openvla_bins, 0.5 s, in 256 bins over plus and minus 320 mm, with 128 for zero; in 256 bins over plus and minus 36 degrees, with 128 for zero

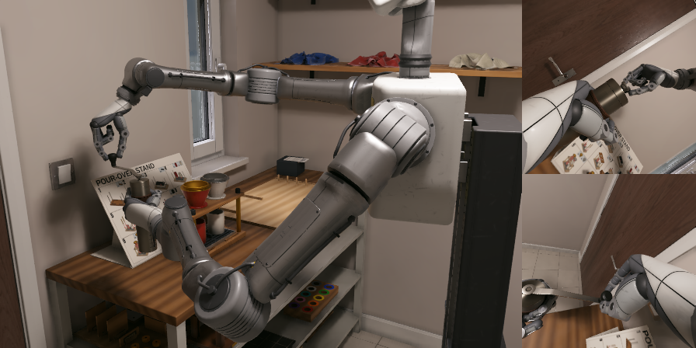R -398 -53 1339, 8 97 24, -92 16 -35, 9, tips 16 33 134, 17 68 136, 7 49 68, -11 46 60. L -303 45 1323, -3 -43 90, 100 7 6, 0, tips 18 -41 121, 22 -45 100, 6 -33 92, -9 -28 80. Base. Camera 1564, -1 -96 -27

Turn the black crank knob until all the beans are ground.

158 123 137 128 128 128 0 128 128 128 128 128 128 128 128 128 128 128 128 129 128 129 128 128 128 0 128 129 129 128 128 128 128 128 128 128 128 128 128 128 128
